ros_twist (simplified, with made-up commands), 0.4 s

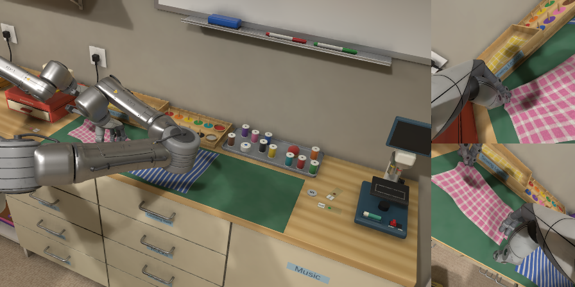R 531 -121 40, -17 0 -99, 99 -1 -17, 44, tips 14 21 135, 25 81 135, 7 81 135, -12 81 132. L 677 69 45, -1 1 -100, -98 18 1, 0, tips 18 -47 134, 25 -54 136, 7 -56 136, -11 -51 132. Base. Camera -371 -855 851, 77 29 -56, 40 -92 7

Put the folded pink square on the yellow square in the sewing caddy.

right_twist: {linear: {x: 0.104, y: 0.004, z: 0.037}, angular: {x: -0.02, y: -0.20, z: -0.17}}
right_gripper: {position: 0.044}
right_thumb: {thumb_x: 0.000, thumb_y: 0.000, thumb_z: 0.000}
right_index: {index_x: 0.000, index_y: 0.000, index_z: 0.000}
right_middle: {middle_x: -0.003, middle_y: 0.000, middle_z: 0.000}
right_ring: {ring_x: 0.000, ring_y: 0.000, ring_z: 0.000}
left_twist: {linear: {x: 0.000, y: 0.000, z: 0.000}, angular: {x: 0.00, y: 0.00, z: 0.00}}
left_gripper: {position: 0.000}
left_thumb: {thumb_x: 0.000, thumb_y: 0.000, thumb_z: 0.000}
left_index: {index_x: 0.000, index_y: 0.000, index_z: 0.000}
left_middle: {middle_x: 0.000, middle_y: 0.000, middle_z: 0.000}
left_ring: {ring_x: 0.000, ring_y: 0.000, ring_z: 0.000}
cmd_vel: {linear: {x: 0.000, y: 0.000}, angular: {z: 0.000}}
